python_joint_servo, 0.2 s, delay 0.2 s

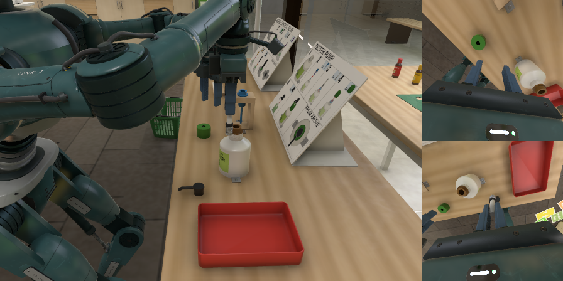R joints 100 24 -82 84 -82 102 -117, 492 -84 1055, 0 1 -100, -1 -100 -1, 11. L joints 90 40 -83 101 92 -97 101, 460 163 972, -1 0 -100, 65 -76 -1, 45. Torso joints 365. Base. Camera 430 -680 1317, 3 86 -50, 100 -3 0
right.servo_j([1.743, 0.413, -1.429, 1.469, -1.429, 1.783, -2.049])
right.gripper.move(0.011)
left.servo_j([1.576, 0.698, -1.452, 1.763, 1.605, -1.697, 1.769])
left.gripper.move(0.045)
torso.move(0.365)
base.move(0.000, 0.000, 0.000)

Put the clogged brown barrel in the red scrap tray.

right.servo_j([1.715, 0.701, -1.404, 1.696, -1.419, 1.807, -2.110])
right.gripper.move(0.000)
left.servo_j([1.625, 0.390, -1.430, 1.476, 1.612, -1.742, 1.795])
